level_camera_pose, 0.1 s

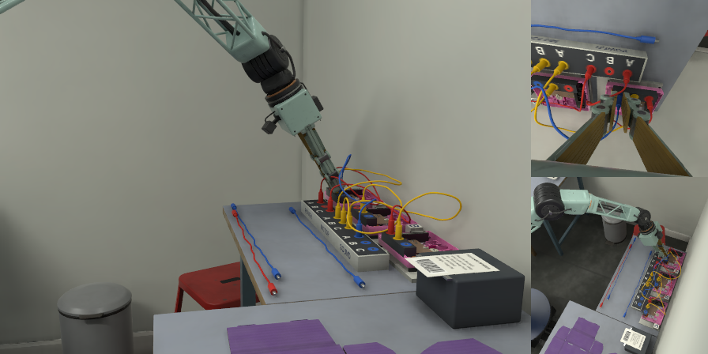R 167 300 1319, 50 86 10, -19 0 98, 10. Base. Camera 385, 0 21 98, 100 0 0
R542575580550586510481500598010 B500500500

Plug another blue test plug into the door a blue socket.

R542578579549587509481500598000
